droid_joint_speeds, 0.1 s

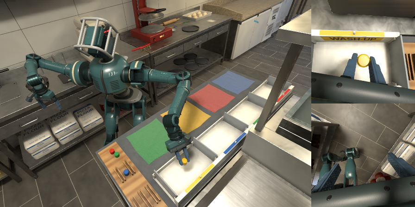R joints -6 111 22 129 -64 88 -137, 312 -323 184, 0 0 -100, 0 -100 0, 110. L joints 115 71 -120 86 -110 62 58, 552 542 115, 46 34 -82, 59 -81 0, 27. Torso joints 351. Base. Camera 1000 552 876, -73 -19 -65, -18 98 -9

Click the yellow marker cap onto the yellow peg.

[-0.02, 0.02, 0.01, 0.00, 0.01, -0.01, 0.00, 0.00, -0.29, -0.20, 0.05, -0.72, 0.22, -0.25, -0.29, 1.00, 0.000, 0.000, 0.000, 0.00]
